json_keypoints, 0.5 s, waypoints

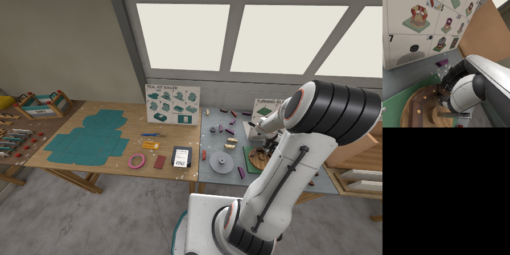R 491 -299 66, -20 -9 -98, 44 -90 -1, 17, tips 21 47 176, 33 85 178, 9 86 178, -14 61 79, -31 59 72. Base. Camera 19 162 799, 65 6 -76, 9 -100 0
{"arm": {"points": [514.7, -287.6, 182.9, 482.3, -282.0, 66.0, 498.8, -315.4, 65.8], "thumb": [21.3, 47.0, 176.2], "index": [33.0, 84.8, 178.0], "middle": [9.4, 86.1, 177.9], "ring": [-14.0, 61.3, 79.4], "little": [-31.1, 59.1, 72.4]}, "base": [0.0, 0.0, 0.000]}

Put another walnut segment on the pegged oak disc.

{"arm": {"points": [514.9, -287.4, 175.1, 485.8, -288.3, 58.1, 495.8, -308.6, 58.0], "thumb": [22.8, 60.2, 172.2], "index": [32.2, 77.9, 175.7], "middle": [8.9, 80.6, 175.5], "ring": [-14.2, 61.6, 79.0], "little": [-30.4, 58.8, 72.7]}}
